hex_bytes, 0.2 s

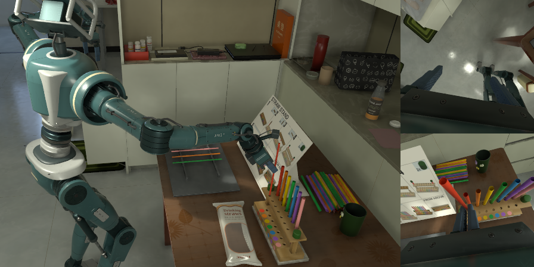R 290 775 1059, 63 77 13, 20 0 -98, 5. L -518 670 1821, 0 100 0, 66 0 -75, 110. Base. Camera 1766, 2 52 85, 100 -4 0

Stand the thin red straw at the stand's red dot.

7EC804833800800800FFF800800800800800800000800800800
